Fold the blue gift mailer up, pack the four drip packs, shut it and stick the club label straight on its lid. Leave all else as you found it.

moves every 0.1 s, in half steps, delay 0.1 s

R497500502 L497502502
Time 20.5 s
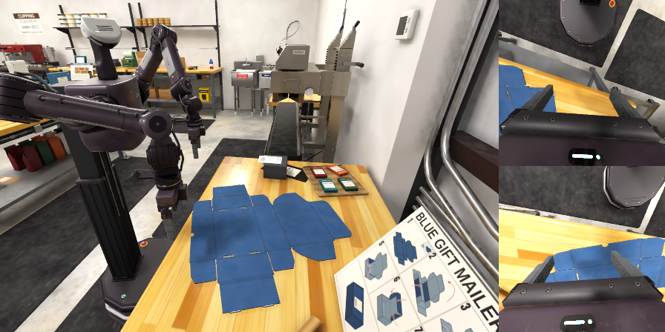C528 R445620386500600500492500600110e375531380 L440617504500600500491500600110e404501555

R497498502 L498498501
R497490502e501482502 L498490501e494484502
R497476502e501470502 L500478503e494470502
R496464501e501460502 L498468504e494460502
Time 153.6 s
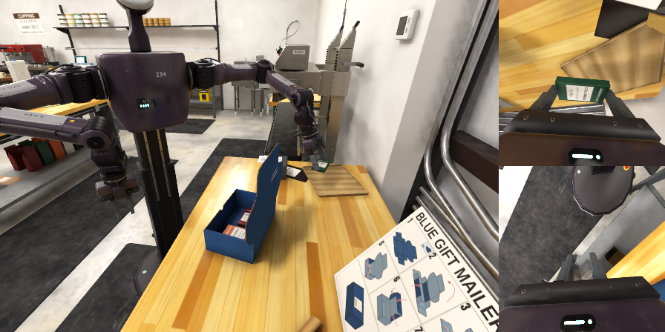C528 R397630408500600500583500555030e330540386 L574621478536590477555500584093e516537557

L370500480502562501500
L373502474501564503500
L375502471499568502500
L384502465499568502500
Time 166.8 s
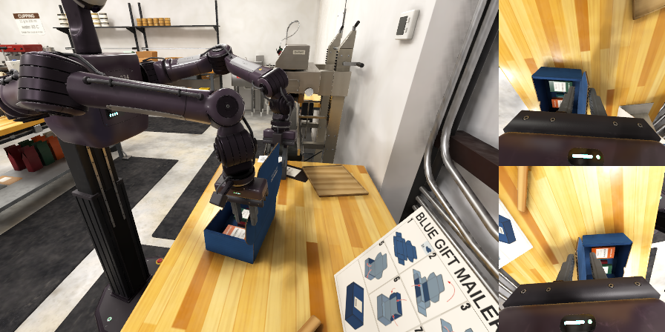C528 R498603366510598515407504536022e415520356 L526603440498598482593496464020e472520504

L496500501500500500500
hold
hold
hold
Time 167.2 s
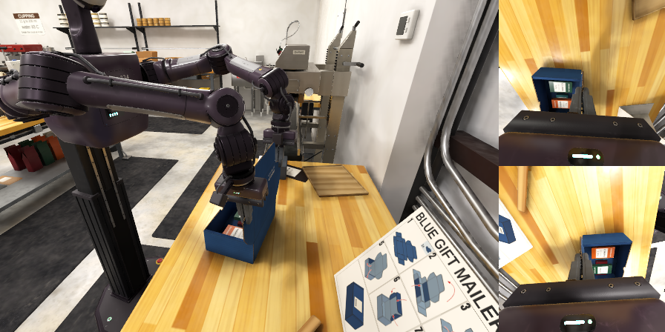C528 R497603366510598515407504536002e415520356 L526603440498598483593496464002e472519503

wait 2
R494500502 L495498504
R494498502 L495496504
hold
L496500501
hold
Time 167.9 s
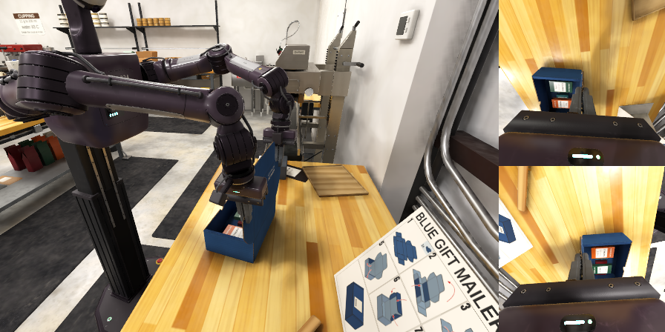C528 R497602367510598515407504536002e415520356 L526602441498598483593496464002e472519503

R496502500500502500500
R484504504499518496500 L485502506497482497500
R472506511498540490500 L471504509493460492500
R464504517499550486500 L461504511489450489500
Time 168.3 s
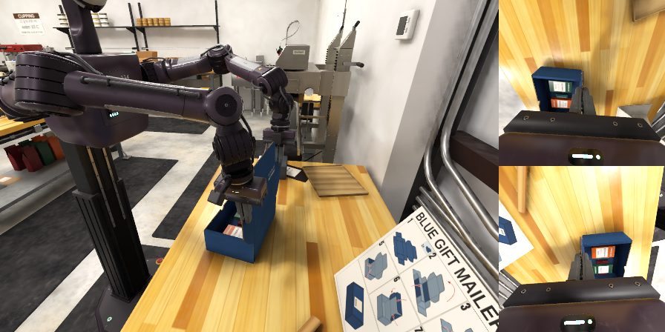C528 R497602367512598514409505541002e413520354 L525602441500598482595495469002e472519506

R462504519500554485500 L459502510487446490500e494506567
R468508521502554484500e459508467 L462506507487444490500e494506554
R474512521504554483500e466508475 L467510503486446491500e494510543
R477514522507554484500e476510482 L468512500484446493500
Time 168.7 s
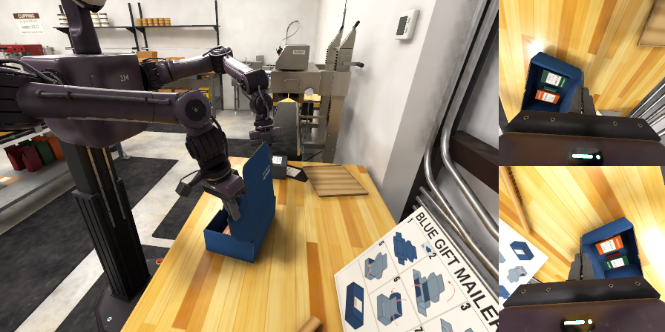C528 R489603371528596506433515573002e401523342 L517603443517596477598485509002e471522523

R477514524507552484500 L467512498483446494500
R478514526509552484500 L468512495483448494500
R478514526510552483500 L467512494483448494500
R483514526510552481500 L468512491480448493500
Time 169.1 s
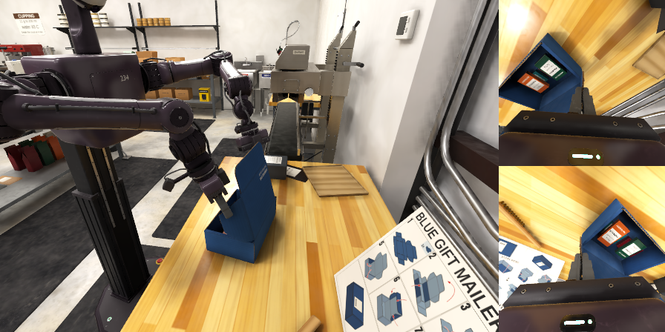C528 R485605376541591496470517594002e396527338 L511605442533591476585483549002e470526529

R487516527512550480500 L472514490478450494500
R493514525514550486500e522506513 L478512487478450500500e507504475
R499510524516550491500e535500523 L483508483481448506500
R503508523519550493500e537502524 L488506481481448507500
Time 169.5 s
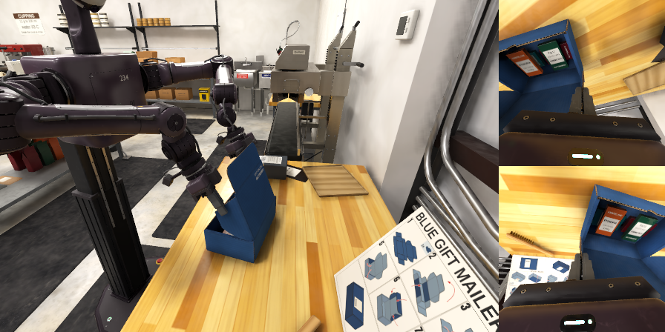C528 R482607381549586486511510599002e398531339 L505607440546586477559490580002e471530527

R505508524519550493500e536504526 L490506480481450507500
R498512518509534486500 L487510490483466496500
R484522515496514474500 L479520502485486478500
R475530512489502466500 L473528509485498467500
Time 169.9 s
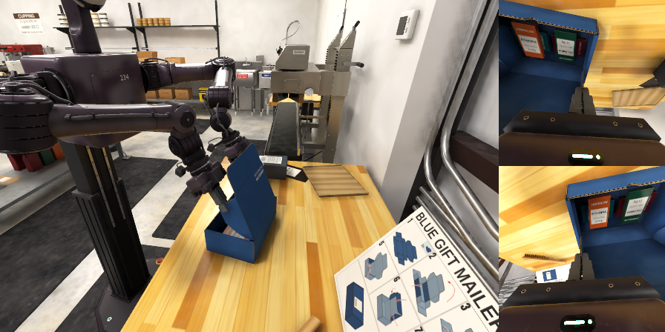C528 R483609386550584479544497590002e405533344 L503609436551584482528503596002e473532519

R474532510487500467500e483544490 L473530509487500467500e497542519
R480534508487500467500e478548487 L479532506487500468500e494552524
R486536508487498468500e481528490 L484534502487502468500e494530522
R487538510487498468500 L484534502487502468500
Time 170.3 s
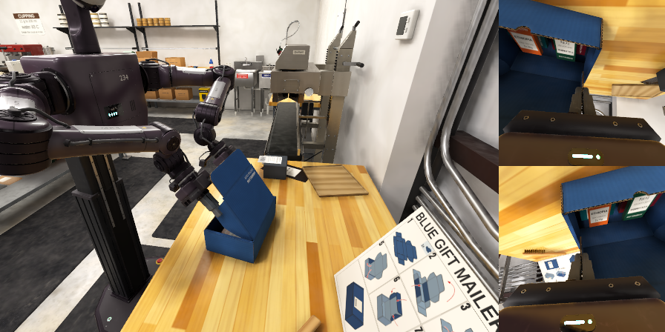C528 R478615388569566471544493590002e401542341 L498615438570567475528506596002e472541524

R487536510487500468520 L484534502487500468520
R489524504489500478500 L491522504491502478500
R496512500
hold
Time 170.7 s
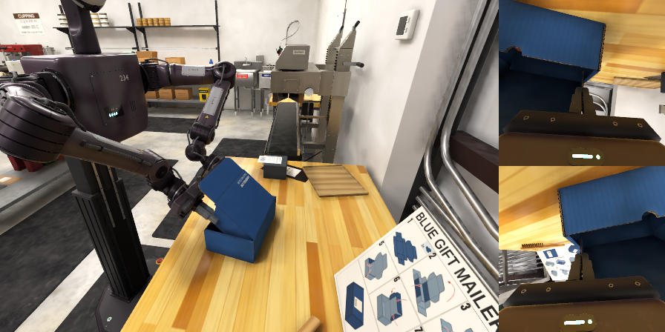C528 R476621389581548466543491590003e409536347 L495621439583548470529509595002e474535514

R498504501500498500500
hold
hold
hold
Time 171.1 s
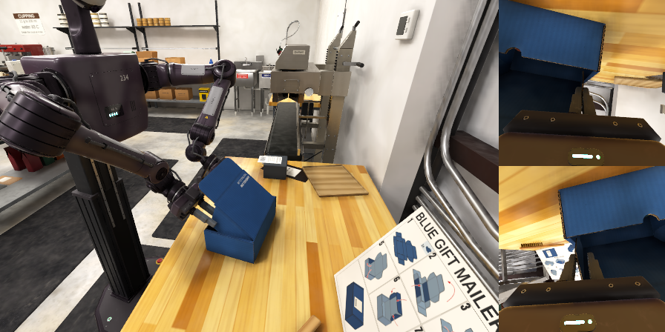C528 R476622389582547467542491590022e410535348 L495621439583548470530508595002e474534514

hold
hold
hold
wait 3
R500502500 L500504500
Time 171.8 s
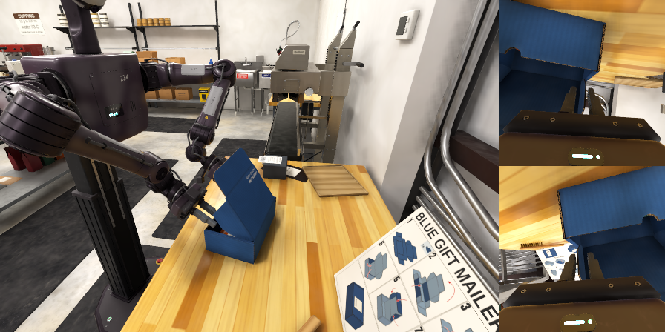C528 R476622389582547467542492590022e410535348 L495621438583548470530508595022e474534513

hold
hold
R493490503502500506522 L492494501501498504540
R486478508504500511500e431546446 L488484503503498507540e489536571
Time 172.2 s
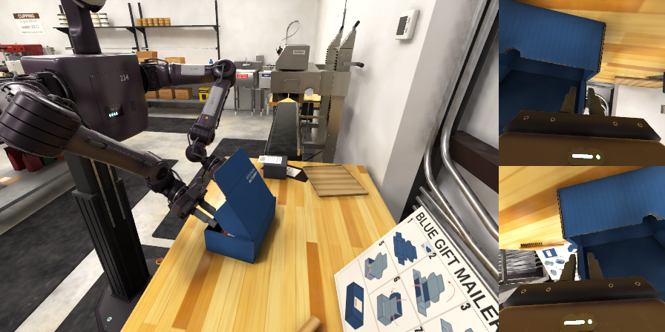C528 R476622389581548467542492590022e410535348 L495622438582548470530508595022e474534513

R482470509507500512500e417564447 L487478505504500509540
R481470507506500510500e426572465 L487478505502500510540
R485472506504500511500e442586484 L487480505502500510540e479554556
R483474496511494517500e436568485 L490478508505504513540e474558549
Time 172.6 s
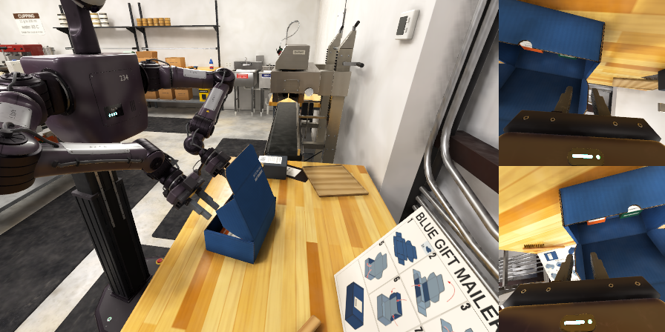C528 R473614391576557469543492590040e396547338 L492616439579555472529508595043e471543526

R478472483520482524500e421510469 L490472513510510520540e471562546
R473472476526470528500e413464459 L489474522514514525500e475546536
R473480474532458526500 L498486529519524525500e478508541
R480488471536450520500 L507500529520532524500
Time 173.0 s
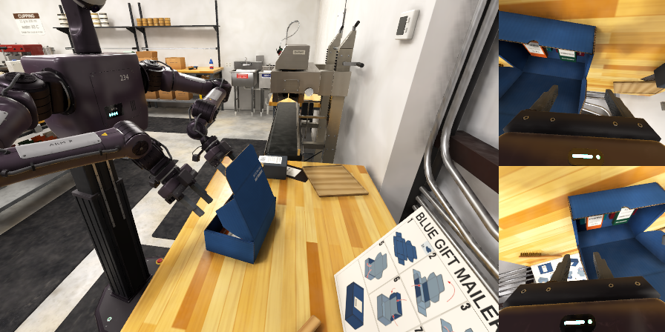C528 R468608387567574492529484594044e379552332 L490610442566569470537505593090e466555536

R495484472535444507500 L510508526520538522500
R507478474534442493500 L514512525517540521500
R516474476532444477500 L519514520516542519500
R523474478527448466500 L519514516515544516500
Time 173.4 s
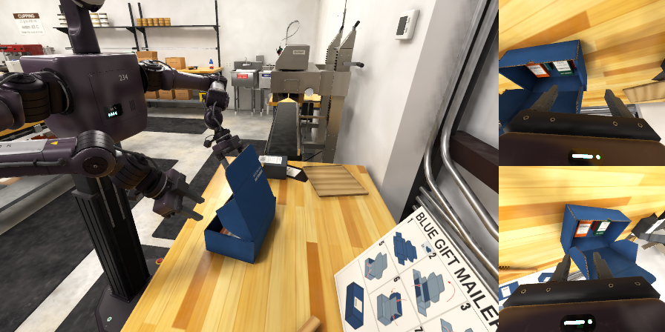C528 R467604381559572537490461592044e358545328 L493612448543583466562500579090e461551546

R525474481522452457500 L519514510511546513500
R523476489517456450500 L521516504510546509500
R522480496512460448500 L523516499509548505500
R521482498508464445500 L524516495506548504500
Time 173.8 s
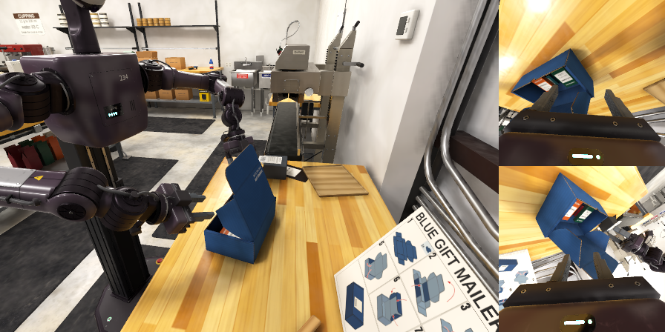C528 R472599377559544567446460574044e355546328 L498615449523590462585501553090e461549547

R519484503505468442500 L526518490503548501500e519490471
R517486504504472440500 L526518485502550499500e522490463
R516484507503474438500 L524518484500550500500e522492459
R514486507501474437500 L521520483499548498500e523492454
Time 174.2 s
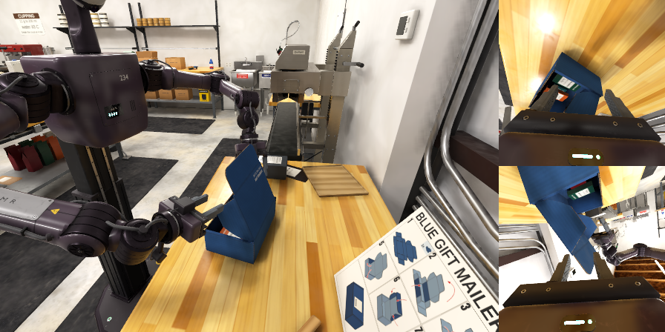C528 R477595377554515583418488556044e362552329 L504618446506591458599501517090e464548542

R514488507501474437500 L515522483499548498500
R512490508502476439500 L506524483499548498500
R512490508502476439500 L497528482499548498500
R509490507501478444500 L491528482501544497500
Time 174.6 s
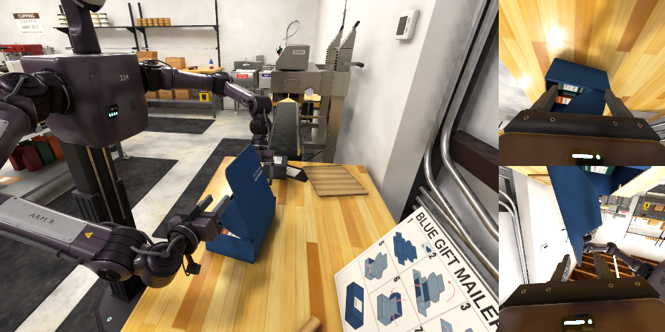C528 R480592378538492592413529539044e374560333 L507623442491590458598500480090e469548532

R504494505500486468500 L492518490501526497500
L495506498500508500500
L495500504
R495500504
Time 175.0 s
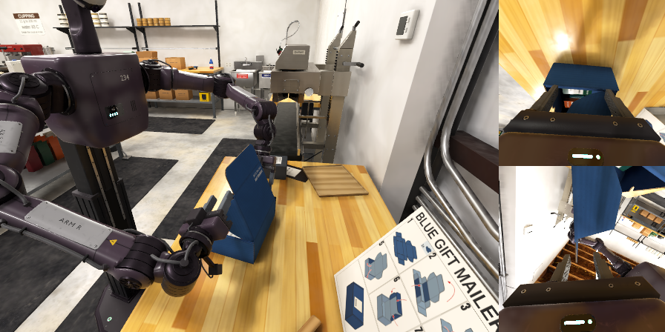C528 R481591378528485595417547532044e383564337 L506626440484591461593500464090e471548525

hold
hold
R503502501
hold
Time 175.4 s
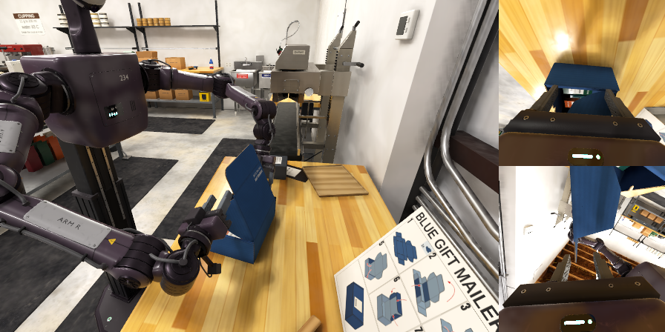C528 R481591378528485595417546532044e383564337 L506626440485591461593500464090e471548525

L498502501
hold
R499500503
hold
R506496515502500506500 L499506503
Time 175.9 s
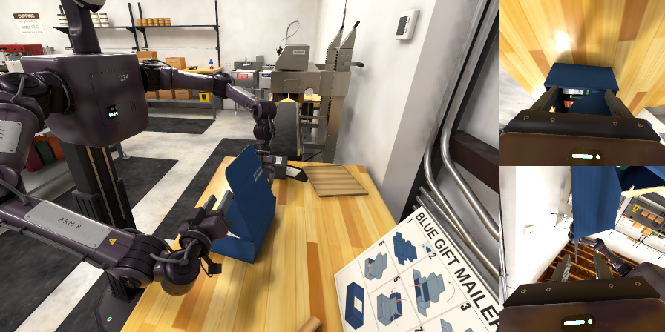C528 R481591379528485595417546532044e383564338 L506626440485591461593500464090e471548524

R516490535506500515500 L496512501
R521488548506500515500 L496520501
R519490553503502507500 L498526501
R512494541 L499522503
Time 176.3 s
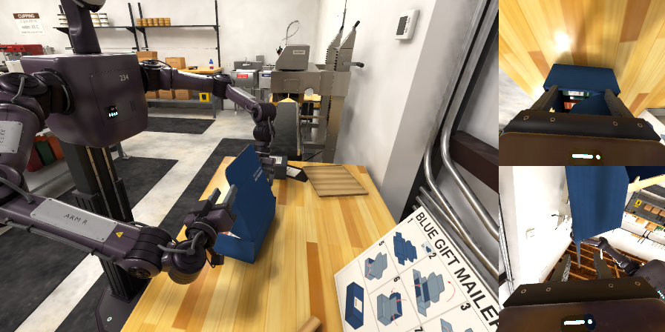C528 R485589385529484594414539533044e384564338 L506629440485591461593500464090e471549524

R503498518500500500500
L497510503
R500502500500500500460
R500502500500500500460
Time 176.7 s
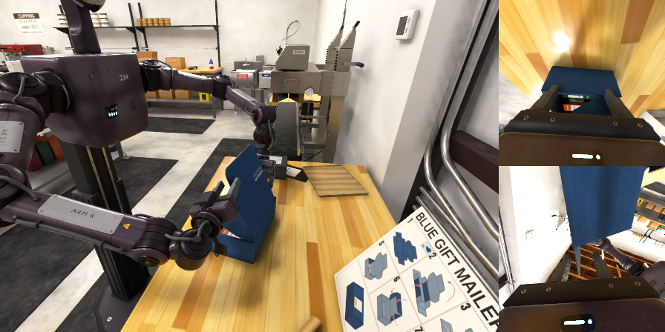C528 R486588390530484594414538534044e385565339 L506630440485590460593500464090e471550524

R500502500500500500460
hold
hold
R498502501500500500469
hold
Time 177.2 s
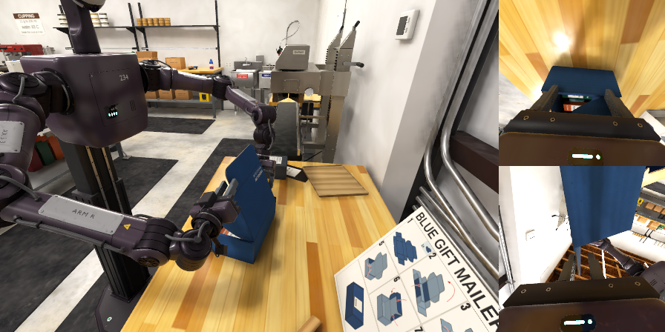C528 R486588390530484594414538534017e385565339 L506630440485590460593500464090e471550524

hold
hold
hold
hold
